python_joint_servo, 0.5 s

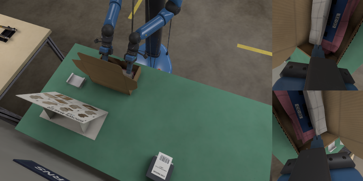R joints -13 -3 94 -10 -56 -73, 539 -140 888, 59 -1 -81, 81 -1 59, 2. L joints -27 3 87 -18 -58 -59, 543 44 888, 59 -1 -81, -81 1 -59, 2. Torso joints 802. Base. Camera 1056 360 1850, -38 -20 -90, -37 93 -5
right.servo_j([-0.232, -0.051, 1.634, -0.174, -0.973, -1.270])
right.gripper.move(0.002)
left.servo_j([-0.474, 0.046, 1.526, -0.314, -1.016, -1.022])
left.gripper.move(0.002)
torso.move(0.802)
base.move(0.000, 0.000, 0.000)

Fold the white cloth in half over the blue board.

right.servo_j([-0.246, -0.079, 1.615, -0.191, -0.951, -1.237])
right.gripper.move(0.000)
left.servo_j([-0.487, 0.020, 1.509, -0.313, -0.995, -1.001])
left.gripper.move(0.000)
